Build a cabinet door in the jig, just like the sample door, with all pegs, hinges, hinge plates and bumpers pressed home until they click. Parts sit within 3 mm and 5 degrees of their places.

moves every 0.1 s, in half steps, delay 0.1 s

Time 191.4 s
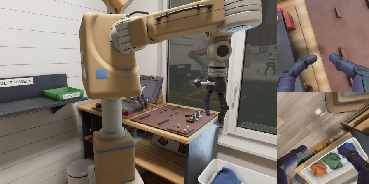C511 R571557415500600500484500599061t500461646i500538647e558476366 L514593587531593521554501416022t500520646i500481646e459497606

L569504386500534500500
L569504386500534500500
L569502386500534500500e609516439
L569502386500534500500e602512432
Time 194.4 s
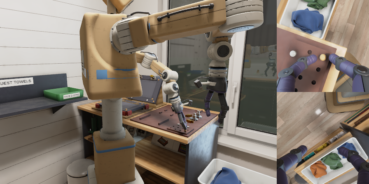C511 R571558415500600500484500599061t500461646i500538647e558476366 L568603501536593488468500405022t500520646i500481646e517509550

L498518502
L496514499
L496508501t500495500i500505500
L498504502
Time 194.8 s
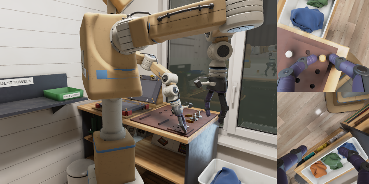C511 R571558415500600500484500599061t500461646i500538647e558476366 L568606500535593488468500405022t500520646i500481646e517511548

Lt500495500i500505500
Lt500496499i500506498
L498496502t500495498i500507497
L497488503
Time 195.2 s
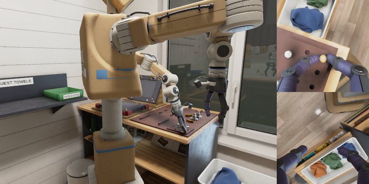C511 R571558415500600500484500599061t500461646i500538647e558476366 L568607500535593488468501405011t500515646i500487646e517512548

L497478503t500494498i500508498
L498468502t500493498i500509497
L492464507500498500500i500510496
L478468528500490500500t500493497i500511496
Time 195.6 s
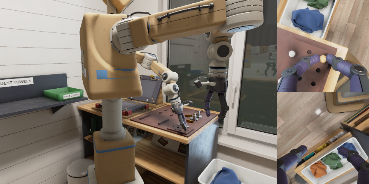C511 R571558415500600500484500599061t500461646i500538647e558476366 L568601501536593489468501405009t500514646i500487646e518508550

L462474555500478500500
L444478582500466500500t500492497i500512496
L432482600500460500500t500491497i500513495
L426486609500456500500t500490496i500515493
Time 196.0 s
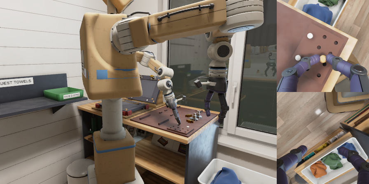C511 R571558415500600500484500599061t500461646i500538647e558476366 L560597513537593495485501401009t500514645i500487646e515507560

L425488611500454502500i500516493
L423490612500454502500
L422492614500454502500i500515494
L422494616502452502500i500514494
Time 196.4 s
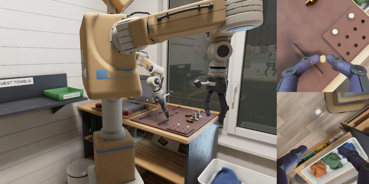C511 R571558415500600500484500599061t500461646i500538647e558476366 L543595539537593507520499402009t500513646i500488646e503506581

L422494616502452502500
L422494614502454500500t500491496
L423494612502454500500
L425494613502454500500t500492497i500513495
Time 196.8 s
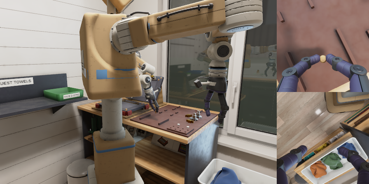C511 R571557415500600500484500599061t500461646i500538647e558476366 L528594563532593519551500414009t500513645i500488646e488504595

L425494611500454502500
L425496611500454502500t500494498i500510496
L423496612500454500500t500497499i500506498
L425494613502454500500i500505498
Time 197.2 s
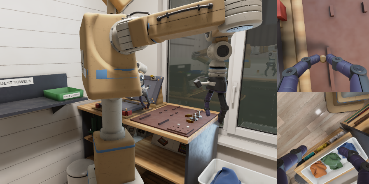C511 R571557415500600500484500599061t500461646i500538647e558476366 L514593583525593527573500432009t500514646i500488646e473501602

L425494613502454500500
L428496609502454500500
L427496611502454500500
L427494611500454500500
